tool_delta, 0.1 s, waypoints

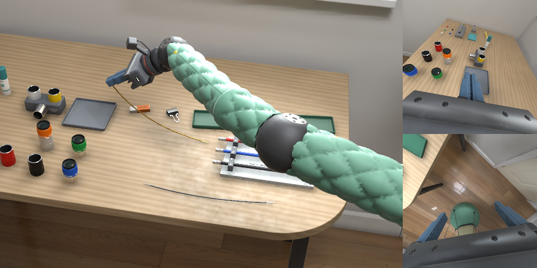R 664 924 1354, 0 100 0, 75 0 66, 110. L -225 962 1386, -83 53 15, 18 0 98, 2. Camera 1140, 1 64 77, 100 -2 0

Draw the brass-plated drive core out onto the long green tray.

R500500500500500500500 L500500500500500500498
